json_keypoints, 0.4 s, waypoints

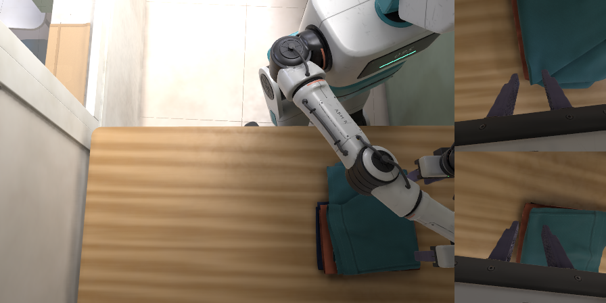R 610 -83 116, -3 -6 -100, -40 -91 7, 46. L 425 -3 117, 1 -4 -100, -40 -92 3, 46. Base. Camera 381 -561 1193, -23 11 -97, 43 90 0
{"right": {"points": [613.0, -75.2, 235.2, 623.0, -52.7, 113.2, 596.7, -113.2, 117.9]}, "left": {"points": [423.3, 2.5, 236.7, 411.9, -33.0, 117.9, 438.0, 27.4, 115.7]}, "base": [0.0, 0.0, 0.000]}

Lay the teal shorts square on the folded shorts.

{"right": {"points": [610.8, -78.2, 241.8, 621.6, -53.7, 119.4, 592.9, -119.7, 124.9]}, "left": {"points": [422.0, 1.4, 240.8, 409.8, -35.9, 122.0, 437.9, 29.0, 119.8]}, "base": [0.0, 0.0, 0.001]}
